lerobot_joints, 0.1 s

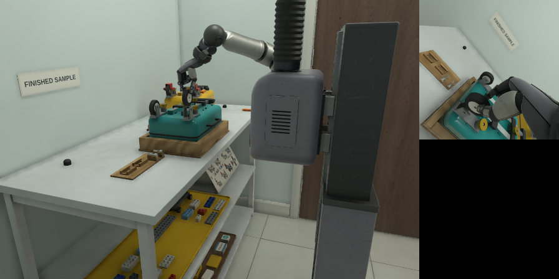R joints 152 77 60 132 -90 -83 55, 400 -203 989, 0 0 -100, 100 -3 0, 4, tips 14 27 104, 14 50 106, 5 38 53, -8 37 47. Torso joints 637. Base. Camera -35 753 1153, 33 -89 -31, -94 -34 -1
{"j1.pos": 152.2, "j2.pos": 77.3, "j3.pos": 59.8, "j4.pos": 132.0, "j5.pos": -90.2, "j6.pos": -83.2, "j7.pos": 54.5, "grip.pos": 6, "thumb_x.pos": 14.0, "thumb_y.pos": 26.8, "thumb_z.pos": 104.4, "index_x.pos": 14.0, "index_y.pos": 49.8, "index_z.pos": 105.5, "middle_x.pos": 5.5, "middle_y.pos": 38.0, "middle_z.pos": 52.6, "ring_x.pos": -8.5, "ring_y.pos": 36.5, "ring_z.pos": 46.7, "t1.pos": 636.7, "forward.pos": 0.0, "left.pos": 0.0, "turn_left.pos": 0.0}

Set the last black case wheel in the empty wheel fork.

{"j1.pos": 152.0, "j2.pos": 78.2, "j3.pos": 59.6, "j4.pos": 132.6, "j5.pos": -90.9, "j6.pos": -82.2, "j7.pos": 53.1, "grip.pos": 0, "thumb_x.pos": 16.1, "thumb_y.pos": 43.1, "thumb_z.pos": 99.0, "index_x.pos": 16.2, "index_y.pos": 33.1, "index_z.pos": 98.6, "middle_x.pos": 5.4, "middle_y.pos": 37.5, "middle_z.pos": 53.3, "ring_x.pos": -8.5, "ring_y.pos": 36.6, "ring_z.pos": 46.6, "t1.pos": 636.7, "forward.pos": 0.1, "left.pos": -0.1, "turn_left.pos": 0.0}
